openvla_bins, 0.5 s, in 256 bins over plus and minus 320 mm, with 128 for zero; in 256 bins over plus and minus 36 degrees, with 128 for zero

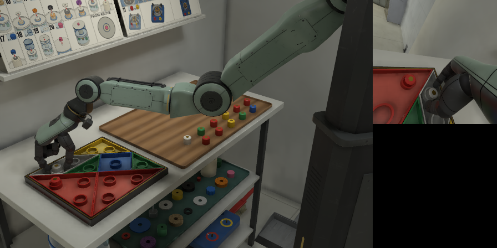R -386 122 1194, -1 88 48, -99 7 -15, 21, tips 19 28 148, 20 84 150, 9 53 79, -13 50 70. Base. Camera 718, 1 -88 -48

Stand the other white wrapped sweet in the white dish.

128 125 126 128 128 128 67 128 128 128 128 129 128 128 128 130 128 128 131 128 128 128
